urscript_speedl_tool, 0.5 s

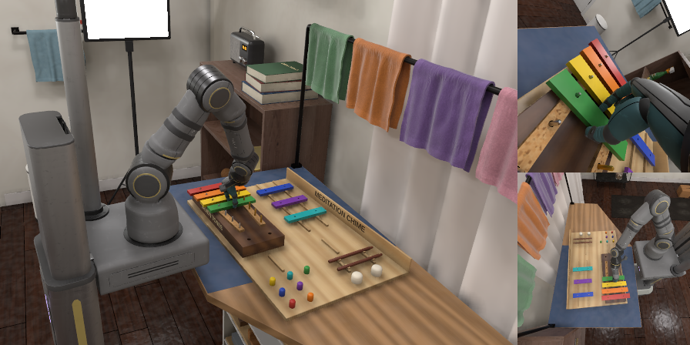R -53 764 1339, 12 99 7, -49 0 87, 18, tips 13 18 105, 13 60 105, 6 37 56. Base. Camera 838, 2 44 90, 100 -4 0

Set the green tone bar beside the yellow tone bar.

speedl(in_tool([-0.006, 0.000, -0.031, 0.00, 0.00, 0.00]), a=5)
rq_move(191)
set_thumb([0.000, 0.000, 0.000])
set_index([0.000, 0.003, 0.000])
set_middle([0.000, 0.000, 0.000])
set_base([0.000, 0.000, 0.000])
